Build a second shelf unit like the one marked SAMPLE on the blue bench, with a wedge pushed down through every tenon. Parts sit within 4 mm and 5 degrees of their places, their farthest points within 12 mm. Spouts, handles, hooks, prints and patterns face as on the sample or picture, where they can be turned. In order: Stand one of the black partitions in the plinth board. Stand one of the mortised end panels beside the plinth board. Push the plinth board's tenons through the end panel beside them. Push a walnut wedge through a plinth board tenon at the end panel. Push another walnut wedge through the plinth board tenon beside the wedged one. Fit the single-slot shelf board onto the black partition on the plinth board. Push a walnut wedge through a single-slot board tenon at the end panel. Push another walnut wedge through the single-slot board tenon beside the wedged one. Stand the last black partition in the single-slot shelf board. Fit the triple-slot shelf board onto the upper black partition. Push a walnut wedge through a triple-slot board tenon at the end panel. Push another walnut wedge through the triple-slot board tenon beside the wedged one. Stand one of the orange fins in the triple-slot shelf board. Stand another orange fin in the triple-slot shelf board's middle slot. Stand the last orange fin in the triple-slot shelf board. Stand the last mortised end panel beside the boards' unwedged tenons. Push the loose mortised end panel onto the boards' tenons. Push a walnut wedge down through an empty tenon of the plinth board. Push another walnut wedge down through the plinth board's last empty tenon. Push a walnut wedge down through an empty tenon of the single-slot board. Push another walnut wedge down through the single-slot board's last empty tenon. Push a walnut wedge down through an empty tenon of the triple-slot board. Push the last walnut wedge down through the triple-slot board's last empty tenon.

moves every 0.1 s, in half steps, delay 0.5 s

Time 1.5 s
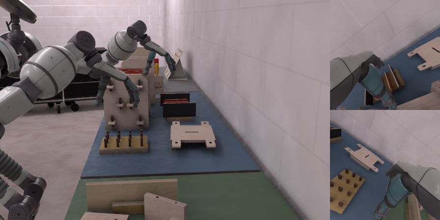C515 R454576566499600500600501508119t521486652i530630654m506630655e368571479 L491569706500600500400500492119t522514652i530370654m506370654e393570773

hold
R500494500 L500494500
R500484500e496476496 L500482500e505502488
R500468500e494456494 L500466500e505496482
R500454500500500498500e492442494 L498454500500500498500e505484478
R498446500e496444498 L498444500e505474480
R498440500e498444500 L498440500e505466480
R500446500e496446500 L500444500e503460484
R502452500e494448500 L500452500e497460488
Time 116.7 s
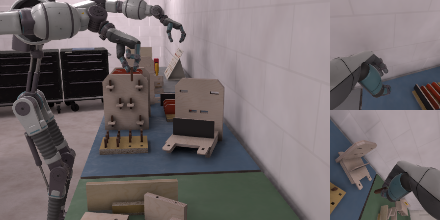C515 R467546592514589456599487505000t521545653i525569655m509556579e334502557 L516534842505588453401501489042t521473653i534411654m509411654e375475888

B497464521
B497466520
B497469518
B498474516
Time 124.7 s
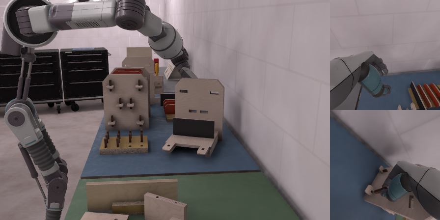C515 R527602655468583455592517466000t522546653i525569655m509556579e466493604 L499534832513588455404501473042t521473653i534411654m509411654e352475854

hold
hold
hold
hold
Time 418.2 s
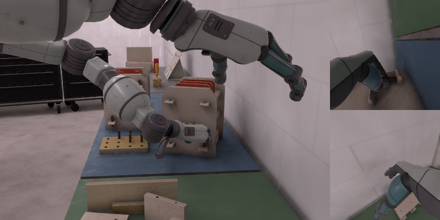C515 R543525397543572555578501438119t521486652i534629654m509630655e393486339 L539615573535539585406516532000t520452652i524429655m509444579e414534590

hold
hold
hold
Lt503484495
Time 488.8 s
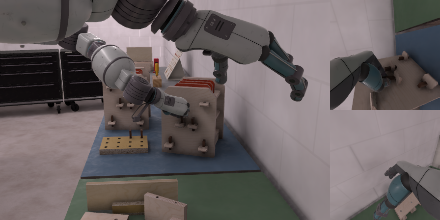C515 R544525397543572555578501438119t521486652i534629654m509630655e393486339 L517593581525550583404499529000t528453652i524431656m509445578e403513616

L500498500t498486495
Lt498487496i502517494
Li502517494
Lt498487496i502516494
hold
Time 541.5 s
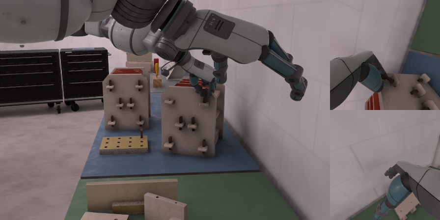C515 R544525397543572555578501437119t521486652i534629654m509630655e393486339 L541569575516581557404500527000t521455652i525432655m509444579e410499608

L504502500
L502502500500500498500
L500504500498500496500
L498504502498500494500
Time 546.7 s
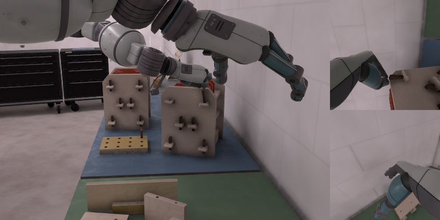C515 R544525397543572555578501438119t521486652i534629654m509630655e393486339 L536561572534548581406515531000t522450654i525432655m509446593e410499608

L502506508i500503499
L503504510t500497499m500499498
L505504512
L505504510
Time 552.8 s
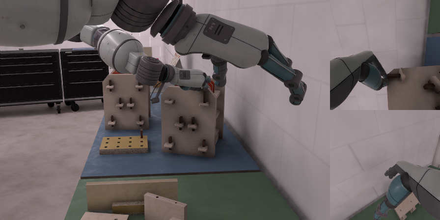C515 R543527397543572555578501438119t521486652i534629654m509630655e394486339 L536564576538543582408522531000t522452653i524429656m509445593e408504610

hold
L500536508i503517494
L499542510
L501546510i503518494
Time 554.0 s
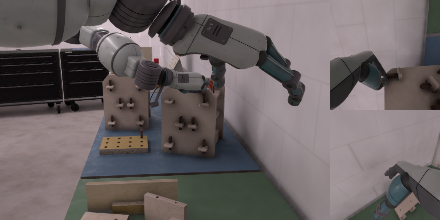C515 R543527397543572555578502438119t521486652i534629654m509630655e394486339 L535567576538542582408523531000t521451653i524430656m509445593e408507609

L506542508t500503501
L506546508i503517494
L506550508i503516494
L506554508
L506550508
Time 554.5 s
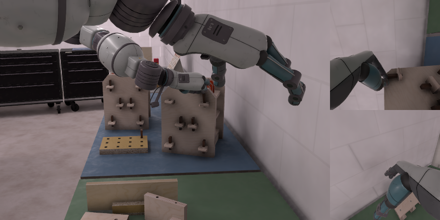C515 R543527397543572555578501438119t521486652i534629654m509630655e394486339 L535567576538542582408523531000t522452653i524432655m509445593e409507609

L504546508
Lt499502501i503515494
hold
hold
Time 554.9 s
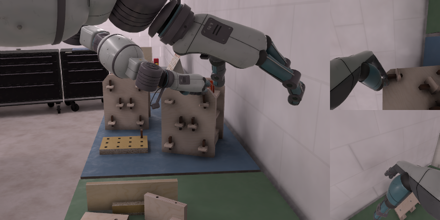C515 R543527397543572555578501437119t521486652i534629654m509630655e394486339 L536569576538542582408523531000t522453653i525433655m509445593e409508608

L506520502495502514500e502488498
L506502494495502518500t499504501i503513495e504474496
L495488480495500518500t499508500i502508495
L474482467495498512500t499509500i500499497
L436484469494496508500t500505499i498491500
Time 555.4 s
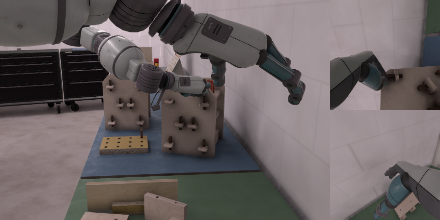C515 R543526397543572555578501438119t521486652i534629654m509630655e394486339 L536570576538542582408523531000t522452653i525432655m509445593e409509608

L405496483492494504500i497485504e470490539
L388518494490490503500t501500499i498487504e464500546
L390532502488488503500e464508544
L396544505488488503500e464518540
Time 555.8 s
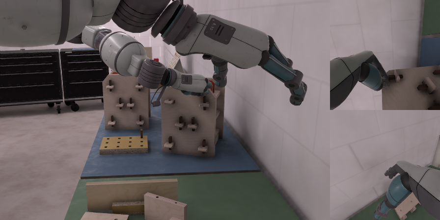C515 R544527397542572555578501438119t521486652i534629654m509630655e394486339 L536569574535547581406517530000t521457654i527440652m509445593e410505608

L399552509488488503500e464522538
L405564511488486503500e466530532
L411574517488486503500e469536528
L425586524488486503500e469542524
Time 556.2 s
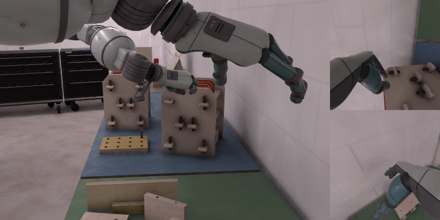C515 R543526397543572555578501438119t521486652i534629654m509630655e393486339 L520567569531552580405516526006t521462653i524426654m509445593e405503614

L436594531488486503500e471544523
L448596541488486503500e469542522
L453592552488488501500e463538526
L457582566486488501500e452530534
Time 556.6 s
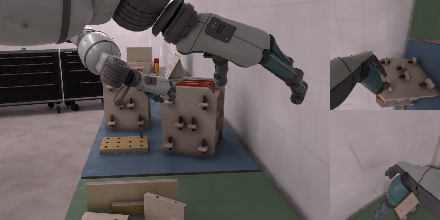C515 R544527397542572555578501438119t521486652i534629654m509630655e393486339 L499576571524559577403517518007t522461653i524423654m509445593e397507623

L460572578486488501500e446522539
L465558592486488503500e440512543
L469548601488488503500e436504545
L477532607488490501500e434494543
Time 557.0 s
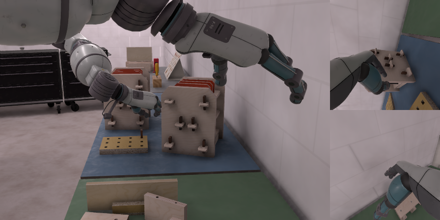C515 R544527397543572555578501438119t521486652i534629654m509630655e393486339 L485593577516566573402516507007t522461653i524423654m509445593e391515628

L481526607490490501500e436490541
L485516597490492501500e444490533
L488512577492494502500e455492526
L493514550e473498515
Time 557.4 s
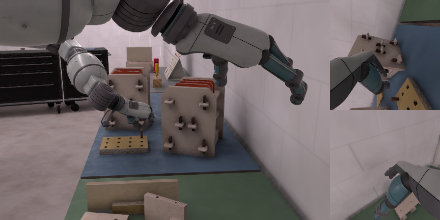C515 R544527397543572555578501438119t521486652i534629654m509630655e393486339 L477608592510573568401515497007t522461653i524423654m509445593e381519635

L497518526498498500500e490504505
L500516508e500506500
hold
hold
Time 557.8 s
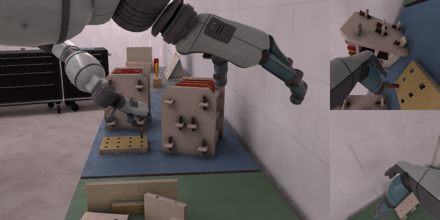C515 R544527397542572555578501438119t521486652i534629654m509630655e393486339 L473613615504578562402514489007t522461653i524423654m509445593e366517645

hold
hold
hold
L500524500
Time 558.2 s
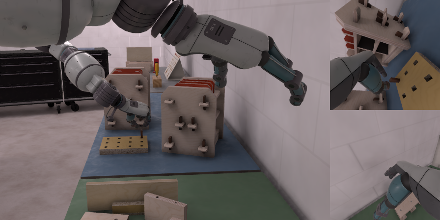C515 R544527397542572555578501437119t521486652i534629654m509630655e393486339 L472616620503579561402513487007t522461653i524423654m509445593e365518645

L500544500
L498548500
L500534498
L500518500500500498500
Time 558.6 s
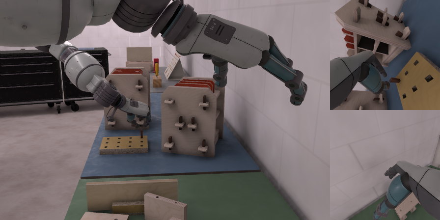C515 R544527397542572555578501438119t521486652i534629654m509630655e394486339 L472615620503579561402514487007t522461653i524423654m509445593e365518645

hold
hold
Lt500499500
Lt500496501i500503501
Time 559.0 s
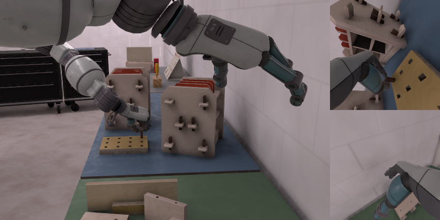C515 R544527397542572555578502437119t521486652i534629654m509630655e394486339 L472622620503579561402513487007t522461653i524423654m509445593e366521644

hold
Lt500496500i501505500
Lt500494500i501507500
Li501506500
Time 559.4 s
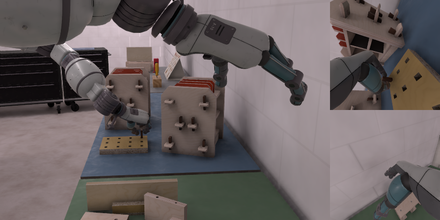C515 R544527397542572555578501438119t521486652i534629654m509630655e394486339 L472624620503579561402514487007t522461653i524423654m509445593e366522644

Lt499498500
Lt500496498i501505498m500501499
Lt501491496i501509496m500501496
Lt502488495i502512495
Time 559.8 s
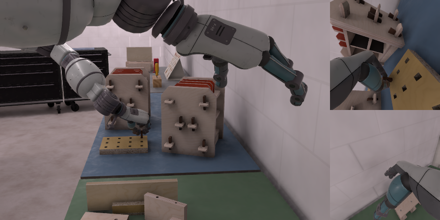C515 R544527397542572555578502438119t521486652i534629654m509630655e394486339 L472624620503579561402514487001t522457653i524427655m509445593e366522644

Lt501488496m500500496
Lm500500496
Lt501489497m500500496
Lm500500496
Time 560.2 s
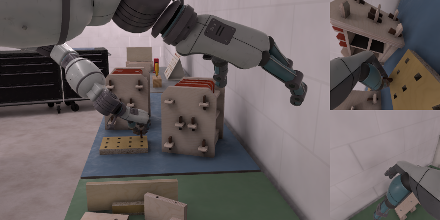C515 R544527397542572555578502438119t521486652i534629654m509630655e394486339 L472624620503579561402514487000t522455653i525430655m509446591e366522644

hold
Lm500500496
L500488500t502485496i502515495m500500496
L500468500t502485495i502516494e496480506
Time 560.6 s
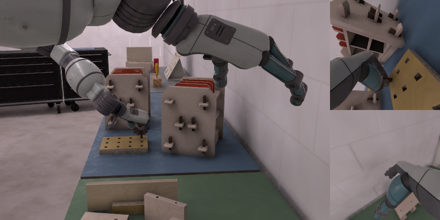C515 R544527397542572555578502438119t521486652i534629654m509630655e394486339 L472624620503579561402514487000t522455653i525430655m509446587e366522644

L500446500t502485495m500499498e490470509
L500434500e485468511
L498428492502506506500e483468513
L499418478503514512500e485462513
L498410460505518514500e492460510
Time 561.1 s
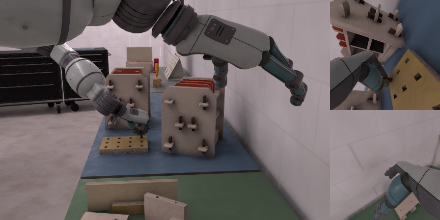C515 R544527397542572555578502438119t521486652i534629654m509630655e394486339 L472624620503579561402514487000t522454653i525430655m509446581e366522644

L495406442505518514500e500460504
L494412428505516512500e510466499
L492416421503514512500e520468493
L496422418503512510500e531470488
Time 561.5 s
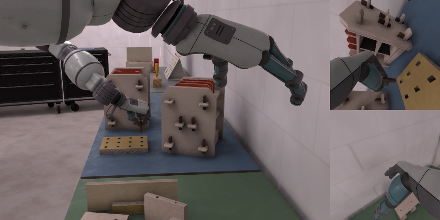C515 R544527397542572555578502438119t521486652i534629654m509630655e394486340 L472611619504579562402513489000t522454653i524430655m509445579e363516646

L502424414503512510500e539470482
L516426417503512510500e551470473
L538430422503514512500e562468465
L561442435503514512500e568470459
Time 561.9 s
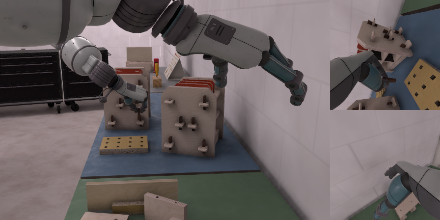C515 R544527397542572555578502438119t521486652i534629654m509630655e394486340 L471593609505577564400504502000t522454653i524430655m509445579e363508647

L585452450503514512500e570472454
L600466469503512510500e569478451
L609476484504512508500e565484451
L600490497502510506500e554492457
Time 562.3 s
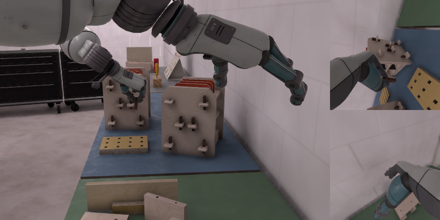C515 R544527397542572555578501438119t521486652i534629654m509630655e394486339 L471577592506576565401498511000t522454653i524431655m509445579e370502644

L588494508502508504500
L563498517500506502500
L535504522
L515506521
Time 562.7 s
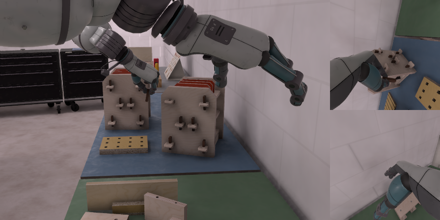C515 R544527397542572555578501437119t521486652i534629654m509630655e394486340 L487567581506574567403489520000t522454653i524431655m509445579e384496635

hold
hold
hold
hold
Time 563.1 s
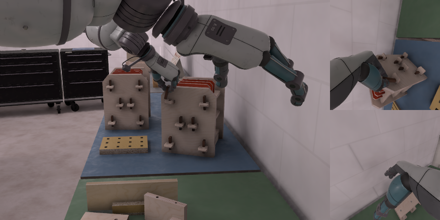C515 R544527397542572555578502437119t521486652i534629654m509630655e394486339 L505565582506573568405484525000t522454653i524430655m509445579e393495627

L502504502502500498500t503484495i503517494m500499499
L504506506504498496500
L504508506504496496500
L504506504504496496500t502483494
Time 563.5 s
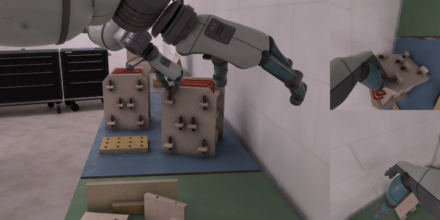C515 R544527397542572555578501438119t521486652i534629654m509630655e394486339 L507566584507574567405485526000t522454653i524431655m509445579e393496627

L502506502
L500506502
L500506502
L502504502
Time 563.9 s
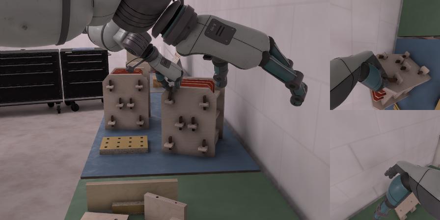C515 R544527397542572555578502438119t521486652i534629654m509630655e394486339 L507566585507573568404486526000t522454653i524431655m509444579e393496627

L504502500
hold
L504502502498500496500
L502502502496500492500
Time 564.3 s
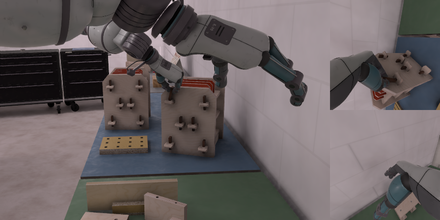C515 R544527397542572555578502438119t521486652i534629654m509630655e394486339 L507567585507571570404487524000t522454653i525431655m509444578e394497627

L496502504497500488500
L492502504495500484500
L490502505495500480500e475506523
L490502505495500480500
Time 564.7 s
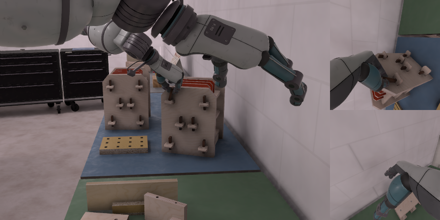C515 R544527397542572555578502438119t521486652i534629654m509630655e394486339 L508568585507571570404487524000t522454653i525431655m509444578e394497626

L488504505495500482500
L488504505493500482500
L490506505495500484500t504484495
L492506504497502488500
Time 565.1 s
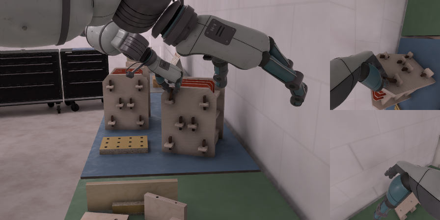C515 R544527397542572555578502438119t521486652i534629654m509630655e394486339 L508568585513572568403495523000t521454653i525430655m509444578e391499629

L494506502498502492500
L498506502
hold
hold
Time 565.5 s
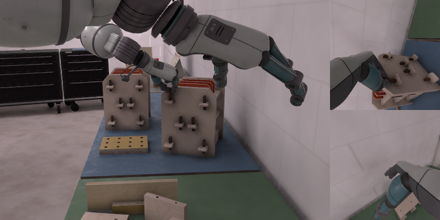C515 R544527397542572555578502438119t521486652i534629654m509630655e394486339 L506568585522573565403509523000t521454653i525430655m509444578e386501633

L500502500500500500500
hold
hold
hold
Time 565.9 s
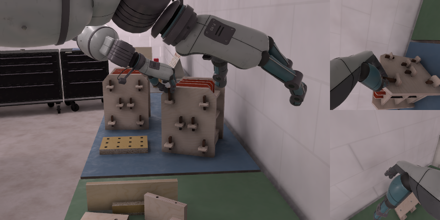C515 R544527397542572555578502438119t521486652i534629654m509630655e394486339 L505568586528572563404516524000t521454653i524430655m509444578e383502635

L500500500
hold
hold
hold
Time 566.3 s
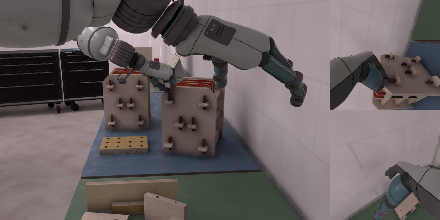C515 R544527397542572555578502438119t521486652i534629654m509630655e394486339 L505568586528572564404516523000t521454653i525430655m509444578e383503635

L500502500t503489497i502512496
L500504500t501497499i501504499
L500506502500500502500t500501500i500499500
hold
Lt500501500
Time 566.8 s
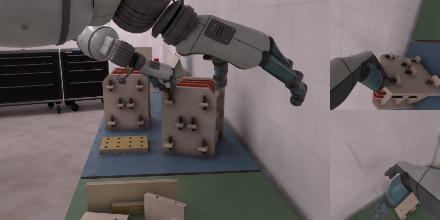C515 R544527397542572555578502438119t521486652i534629654m509630655e394486339 L505567586528572564404516524000t522454653i525430655m509444578e383503635

Li500499500
Lt500503500i499497500
Lt500507500i499492499m500500502
Lt500509500i499494499m500502508
Lt500508500i499495500m500501506
L502500500i499497500m500501508
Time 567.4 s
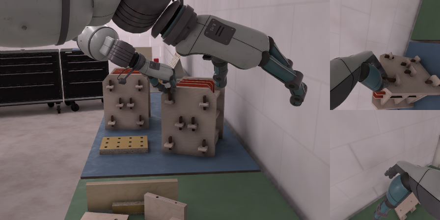C515 R544527397542572555578502438119t521486652i534629654m509630655e394486339 L505568586527572564404515524000t521456653i525428655m509444578e383503635

Lt500499500i500498500m499500508
Lt500494499i500502499
L500500500506500498500t501488498i501508498m499500500
L498498498510500497500t501484496i502514496m500500496
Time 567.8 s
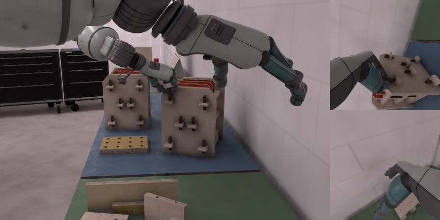C515 R544527397542572555578502438119t521486652i534629654m509630655e394486339 L505568586527572563404515524007t522461653i524423654m509445581e383503635

L498496496514500497500t501489497i502510497
L498494496514502497500t500496499i500503499m501500496
L498492496514502497500t500498500i500502500m500500496
L498494498514502497500i500501500m500500496
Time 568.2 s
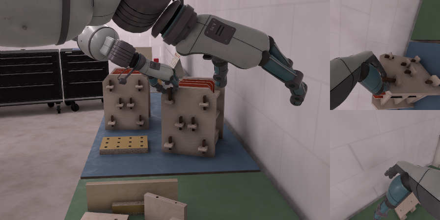C515 R544527397542572555578502438119t521486652i534629654m509630655e394486339 L505568586527572563404515524009t521463653i524422654m508446592e383503635

L498498498514502497500t500499500i500501500m500500496
L498500498516500497500t499500500i500500501m500500496
L498498498516500495500t500501500i500499501m500499497
L500496496514502495500t500501501i500499501m500500501
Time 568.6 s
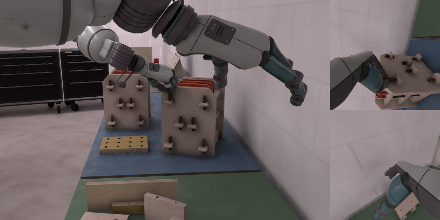C515 R544527397542572555578502438119t521486652i534629654m509630655e394486339 L505567586529566569405515526000t522455651i525429652m508446587e385503634

L498496498514502497500m500500503e508494492
L498492498514502497500t499503500i499497500m500501504
L496482498t499504501i499496501m500500506
L494478498504500500500t500499501i500500501m500500509
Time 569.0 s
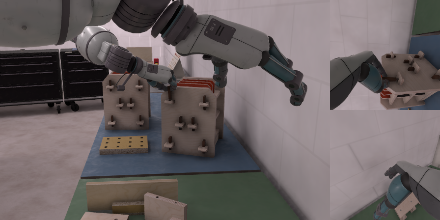C515 R544527397542572555578502438119t521486652i534629654m509630655e394486339 L504566586531558575405515528000t522455652i524428653m509445582e386503633

L492480502502500500500t500497501i500503501
L490490505t500494500i501506500
L492500506t500494500i501507500
L496500502t500494500i501507500
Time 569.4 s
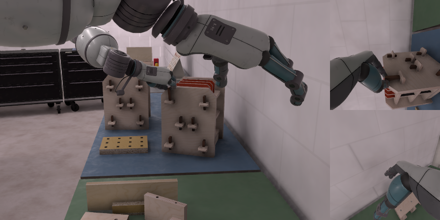C515 R544527397542572555578501438119t521486652i534629654m509630655e394486339 L504564585534549580406515531001t522457653i524426654m509445584e388503632

Lt500495500i501506500
Lt500497499i500505499
Lt500492497i501509497m500500498
Lt500493498i501508498m500501496
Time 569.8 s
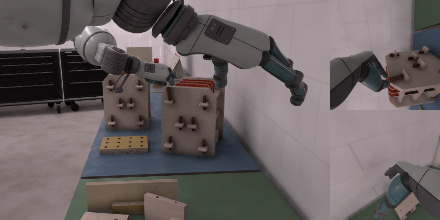C515 R544527397542572555578502438119t521486652i534629654m509630655e394486339 L503561585535547581406515531000t521456654i524427655m509446592e387502633

Lt500495499i501505499
Lm500500496
Lt501498499i501503499
Lt500498499i500500499m500499500
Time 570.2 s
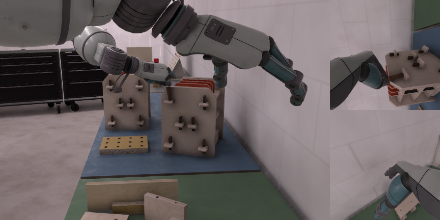C515 R544527397542572555578502438119t521486652i534629654m509630655e394486339 L502561586535547581406515531000t521451654i525433656m509445593e386502633

Lt500498499i500499500m500500503
Lm500500504
Lm500500504
hold
